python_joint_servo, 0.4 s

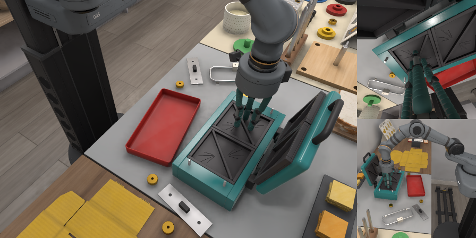R joints 32 -42 58 75 -14 54 -20, 641 -5 69, 0 1 -100, 26 -96 -1, 27. Torso joints 803. Base. Camera 748 -508 647, -35 54 -77, 84 55 1
arm.servo_j([0.561, -0.730, 1.020, 1.315, -0.242, 0.944, -0.352])
arm.gripper.move(0.027)
torso.move(0.803)
base.move(0.000, 0.000, 0.000)

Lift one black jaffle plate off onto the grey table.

arm.servo_j([0.559, -0.728, 1.023, 1.313, -0.241, 0.941, -0.352])
arm.gripper.move(0.008)
